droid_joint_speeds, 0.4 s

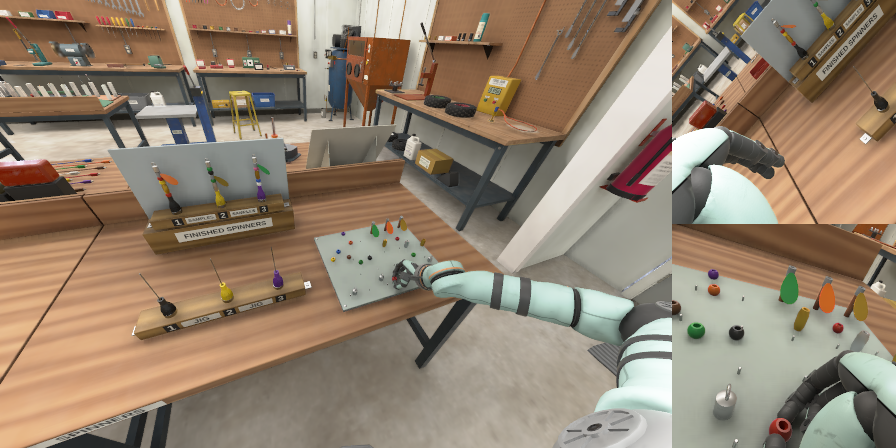R joints 17 79 -35 114 41 -48 112, 474 -363 -2, 21 37 -91, 87 -50 0, 5, tips 15 26 90, 15 49 92, 6 37 57. L joints -35 84 80 132 130 -104 64, 308 401 318, 0 0 -100, -100 0 0, 81, tips 13 10 103, 18 -89 104, 3 -90 105. Torso joints 228. Base. Head -20 32. Camera 152 -31 551, 72 -29 -63, -34 -94 5

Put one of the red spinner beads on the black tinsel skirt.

[0.04, 0.12, 0.04, 0.10, 0.15, -0.06, 0.02, 0.98, 0.000, 0.000, 0.000, 0.000, 0.000, 0.000, 0.000, 0.000, 0.000, 0.00, 0.00, 0.00, 0.00, 0.00, 0.00, 0.00, 0.00, 0.000, 0.000, 0.000, 0.000, 0.000, 0.000, 0.000, 0.000, 0.000, 0.000, 0.000, 0.000, 0.000, 0.00, 0.00]
